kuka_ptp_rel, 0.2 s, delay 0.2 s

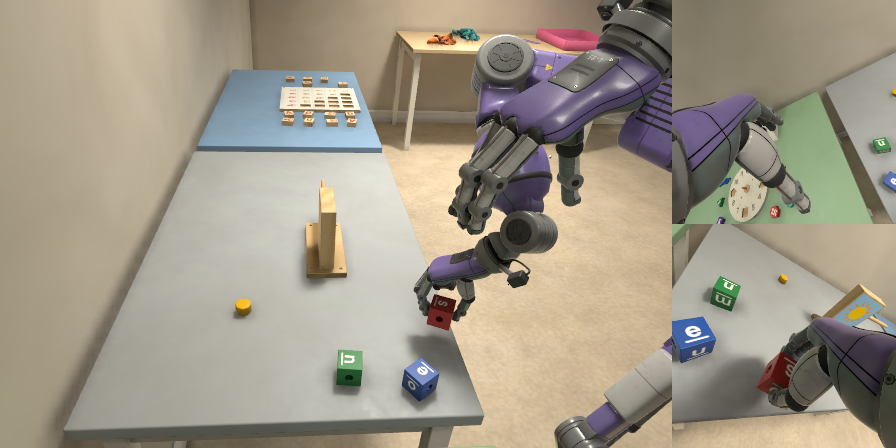R joints -53 140 38 124 39 -75 141, 440 -222 67, 0 0 -100, 79 -62 0, 37, tips 15 21 124, 24 73 126, 7 73 125, -10 41 58. L joints 117 13 -49 90 50 -115 54, 555 23 451, 0 0 -100, -100 0 0, 96, tips 15 12 123, 21 -106 124, 4 -106 125, -13 -107 122. Torso joints 429. Base. Camera 829 333 655, -25 -81 -53, -96 28 4

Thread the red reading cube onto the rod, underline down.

R: GRIP(22.1)
R: SET_thumb({thumb_x -0.1, thumb_y -1.5, thumb_z 0.2})
